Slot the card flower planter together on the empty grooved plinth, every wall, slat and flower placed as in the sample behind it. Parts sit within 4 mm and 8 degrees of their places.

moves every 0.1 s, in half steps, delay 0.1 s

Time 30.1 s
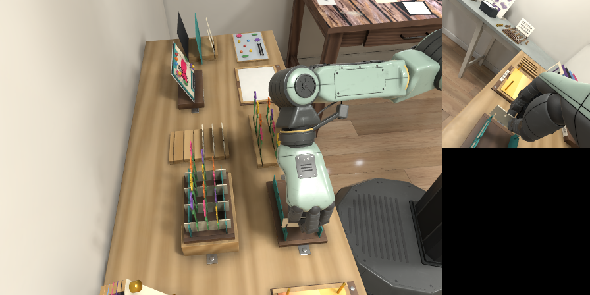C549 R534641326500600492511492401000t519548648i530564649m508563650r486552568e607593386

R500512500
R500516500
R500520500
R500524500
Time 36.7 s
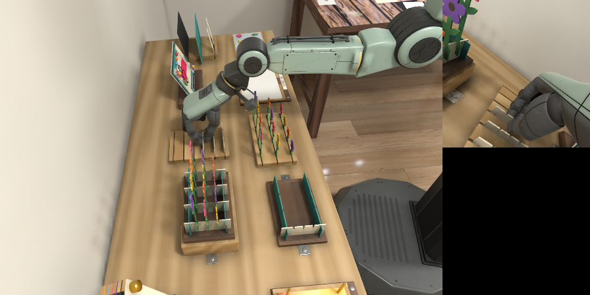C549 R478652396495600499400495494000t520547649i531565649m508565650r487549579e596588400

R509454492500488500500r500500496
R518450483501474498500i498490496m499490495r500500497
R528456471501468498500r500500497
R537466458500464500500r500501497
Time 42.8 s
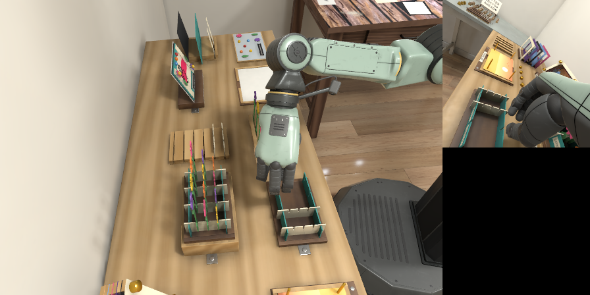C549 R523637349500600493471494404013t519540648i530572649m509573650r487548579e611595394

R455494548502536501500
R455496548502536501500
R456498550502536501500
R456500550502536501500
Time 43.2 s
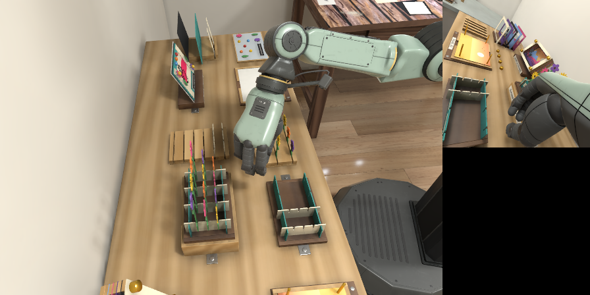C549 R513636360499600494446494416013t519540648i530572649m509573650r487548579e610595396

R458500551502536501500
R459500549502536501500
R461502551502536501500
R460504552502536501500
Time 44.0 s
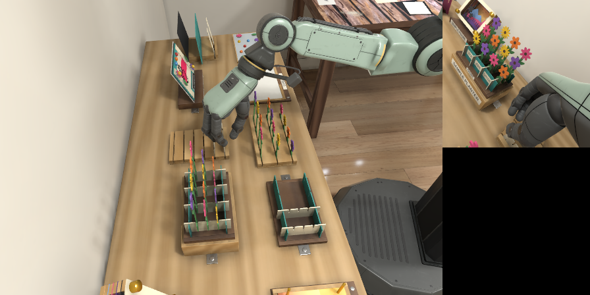C549 R494638383496600496410495457013t519540648i530572649m509573650r487548579e607593400

R465520549503534500500
R469530547503536500500
R477532533502530501500
R488530516502522501500
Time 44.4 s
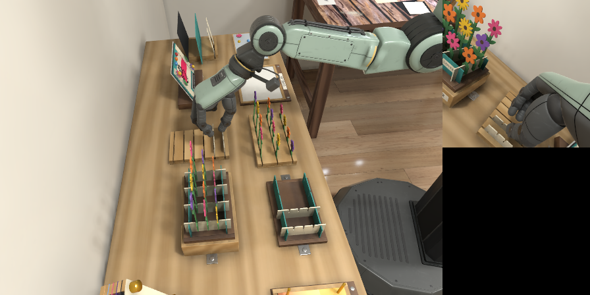C549 R487642394496600498402495483013t519540648i530572649m509573650r487548579e604592401

R498520503
R500508500502504501500
hold
hold
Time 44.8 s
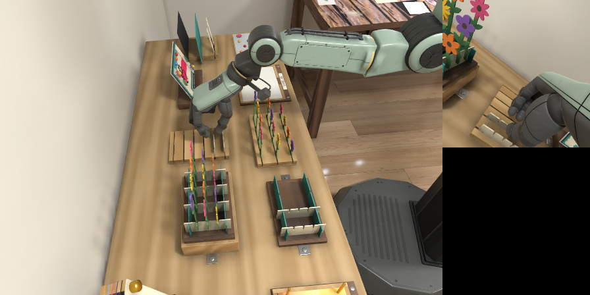C549 R485646396495600499400495494013t519540648i530572649m509573650r487548579e603592400

R503506500
R506514499
R504522501
R500526500i501500501m500498500
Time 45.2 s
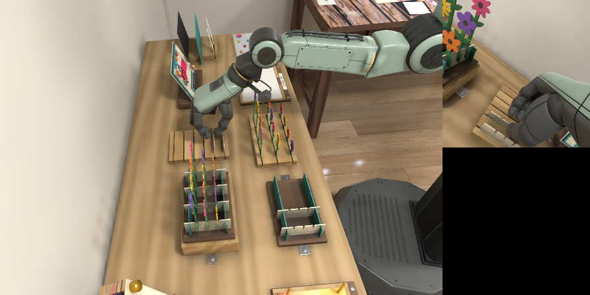C549 R485648396495600499400495494013t519540648i530572649m509573650r487548579e604592400

R500522500t500504501i501497501m500495500
R500514500t500504500i500496500m500494499
Rt500504501i500494500m500494500
R500502500t500505500i500494500m500495500
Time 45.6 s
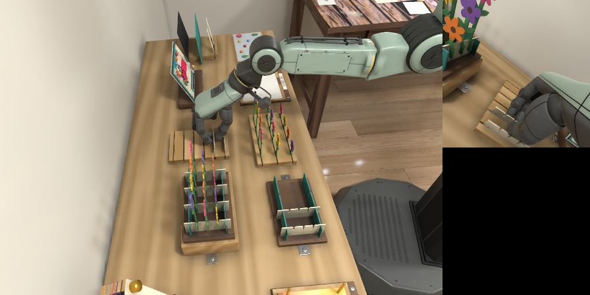C549 R485652396495600499400495494006t519543649i531569650m509568650r487548579e604592400

Ri500494500m499495500
Rt500502499i500498499m499499499
Rt501509497i499496498m499496498r500500499
R502498501t502517494i498493497m499493496r500500496
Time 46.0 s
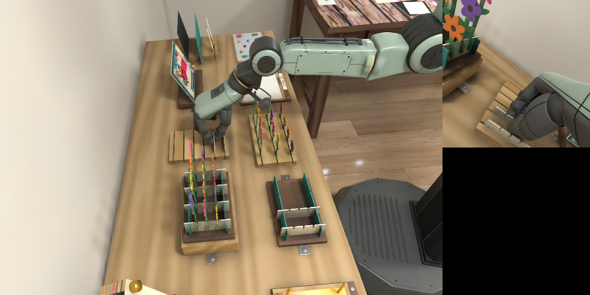C549 R485652396495600499400495494000t519546649i531564651m508564650r487548579e604592400

R502492501t503521492i497490496m499490495
R500476500r500500496
R501462498500498500500i498489496m500489495r500500497
R506454492500486500500r500500497
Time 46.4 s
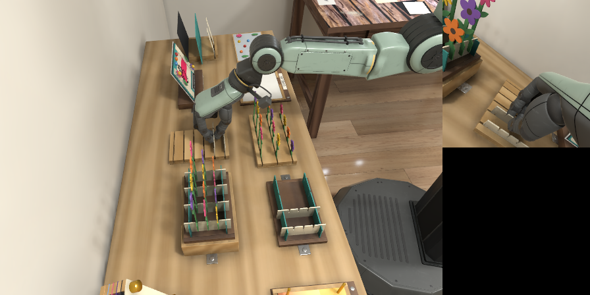C549 R485650396495600499400495494000t519549648i530564650m507564650r487548575e604592400

R513454483500472500500t502520492r500501497
R521458473500466500500
R527466462501464498500r500501497
R533476455501464498500
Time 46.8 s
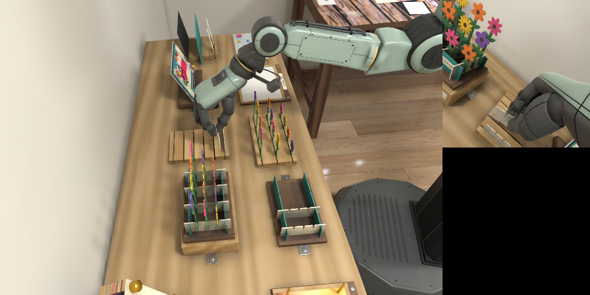C549 R488640393494600499403494477000t520548648i532563650m509564650r487549571e605593401

R535482451498464499500r500501497
R535486451498464499500
R534486453498464499500
R537488453498462499500r500501499
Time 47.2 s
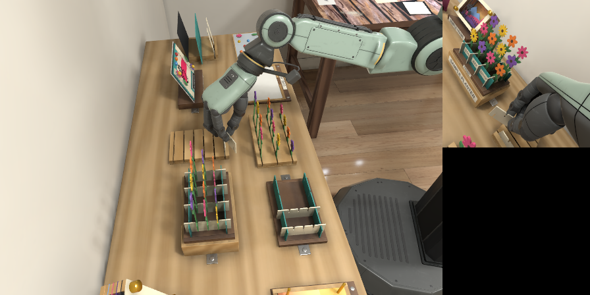C549 R496636383495600498413495451000t520548648i532563650m509564650r486550568e607593400

R538490454498462499500
R541494453498464499500
R541494453498464499500
R542496456500464497500
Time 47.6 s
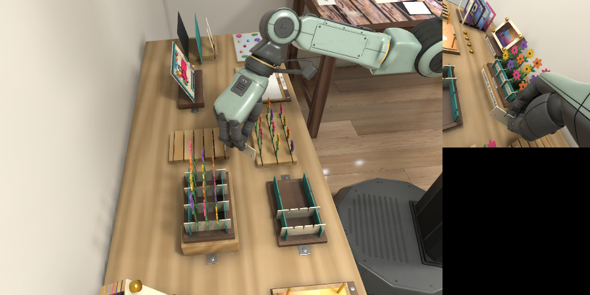C549 R504633372496600496430494429000t520548648i532563650m509564650r486551567e608594399

R543498457501464498500
R545498459500464500500
R546500460498464499500
R548502461498464499500
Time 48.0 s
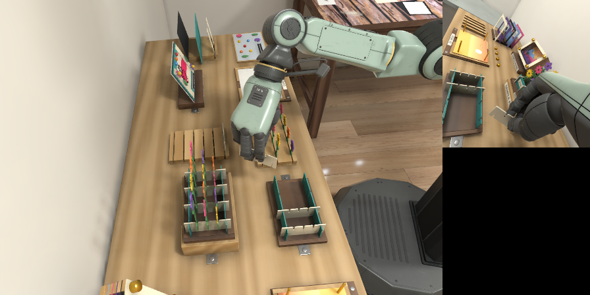C549 R514633363497600496452495412000t520548648i532563650m509564650r486551567e610594397

R548504461498464499500
R547506463500464497500
R545510464500464497500
R543518465498464499500
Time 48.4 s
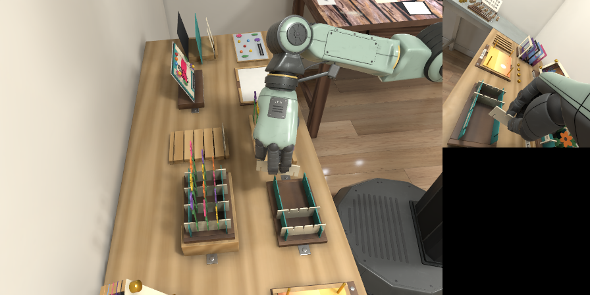C549 R524633354498600495478495403000t520548648i532563650m509564650r486551567e611595395

R540526468498466499500
R526528480500474500500
R513526490500482500500
R502514497500490497500
